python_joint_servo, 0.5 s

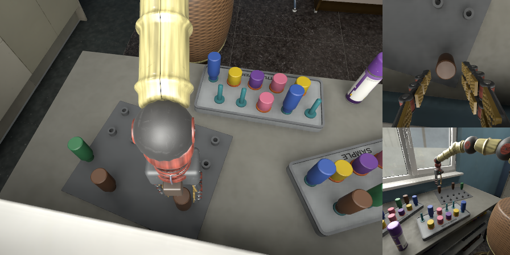R joints -21 59 13 41 0 67 1, 798 302 147, 1 0 -100, -36 93 0, 58. Torso joints 337. Base. Camera 932 406 711, -46 -22 -86, -37 93 -4
arm.servo_j([-0.373, 1.022, 0.220, 0.711, 0.000, 1.174, 0.009])
arm.gripper.move(0.058)
torso.move(0.337)
base.move(0.000, 0.000, 0.000)

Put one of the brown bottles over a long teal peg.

arm.servo_j([-0.372, 1.067, 0.244, 0.706, 0.001, 1.106, 0.017])
arm.gripper.move(0.042)
